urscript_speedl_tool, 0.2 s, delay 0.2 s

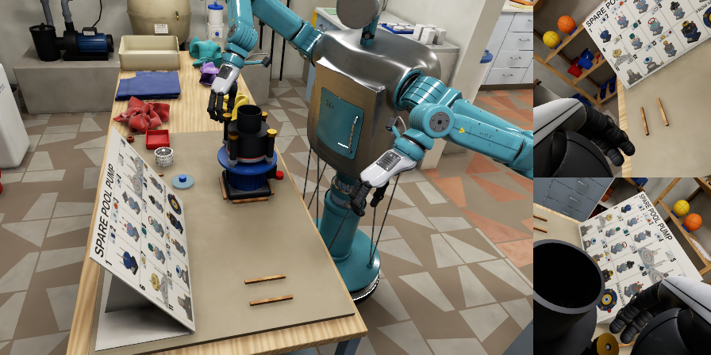R -87 494 967, 0 100 0, -51 0 -86, 31, tips 16 23 125, 24 70 125, 6 70 125. L 261 519 624, 0 100 0, 83 0 56, 31, tips 15 -24 124, 24 -70 126, 6 -70 125. Base. Camera 735, 4 59 81, 100 -7 0

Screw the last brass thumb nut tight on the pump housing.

speedl(in_tool([0.081, -0.077, -0.001, 0.00, 0.00, 0.00]), a=5) # right
rq_move(174) # right
set_thumb([0.000, 0.000, 0.000]) # right
set_index([0.000, 0.000, 0.000]) # right
set_middle([0.000, 0.000, 0.000]) # right
speedl(in_tool([0.000, 0.000, 0.000, 0.00, 0.00, 0.00]), a=5) # left
rq_move(171) # left
set_thumb([0.000, 0.000, 0.000]) # left
set_index([0.000, 0.000, 0.000]) # left
set_middle([0.000, 0.000, 0.000]) # left
set_base([0.000, 0.000, 0.00])
